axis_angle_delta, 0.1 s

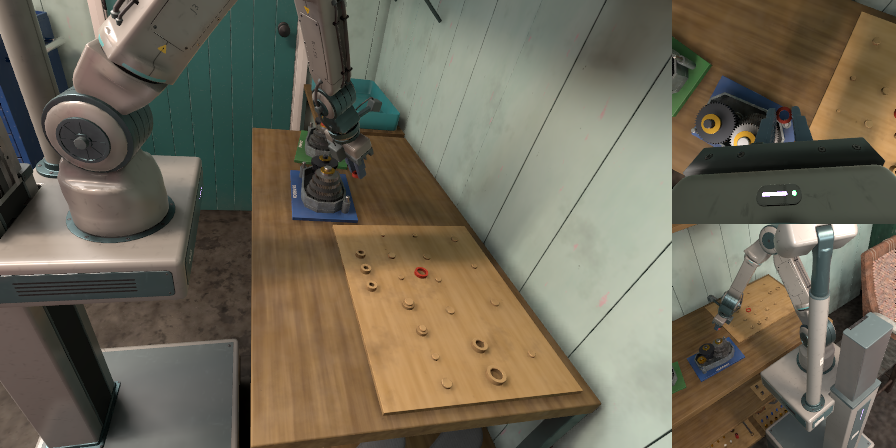R 535 199 913, 44 24 -87, 46 -89 -1, 22. Base. Camera 262 -574 1341, 24 77 -59, 97 -19 15

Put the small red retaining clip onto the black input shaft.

position: -2.6 4.5 0.7; rotation: 0.01 0.00 1.00 4.0; gripper: 0.0
base: 0.0 0.0 0.0
